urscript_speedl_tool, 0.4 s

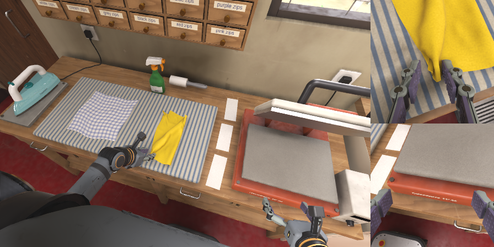R 306 620 123, 5 61 79, 99 4 -10, 106. L -157 740 344, 33 82 46, 81 0 -58, 33. Camera 1589, 0 83 56, 100 0 0

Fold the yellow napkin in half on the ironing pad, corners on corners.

speedl(in_tool([0.000, 0.000, 0.000, 0.00, 0.00, 0.00]), a=5) # right
rq_move(0) # right
speedl(in_tool([0.039, -0.027, -0.087, -0.30, 0.00, 0.43]), a=5) # left
rq_move(174) # left
